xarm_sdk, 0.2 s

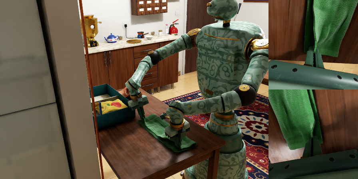R 544 -136 827, -16 18 -97, 99 0 -16, 3. L 527 186 824, -17 -11 -98, -99 2 17, 3. Base. Camera 1138 946 1520, -42 -82 -38, -88 47 -5
right.set_servo_cartesian([543.8, -135.9, 826.7, -170.4, -10.2, 88.1])
right.set_gripper_position(24)
left.set_servo_cartesian([526.9, 186.2, 823.8, 170.4, -6.3, -89.8])
left.set_gripper_position(22)
base.move(0.0, 0.0, 0.0)

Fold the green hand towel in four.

right.set_servo_cartesian([549.6, -135.9, 814.2, -170.0, -10.1, 88.0])
right.set_gripper_position(0)
left.set_servo_cartesian([533.2, 186.3, 812.4, 169.9, -6.4, -89.7])
left.set_gripper_position(20)
base.move(0.0, -0.1, 0.0)
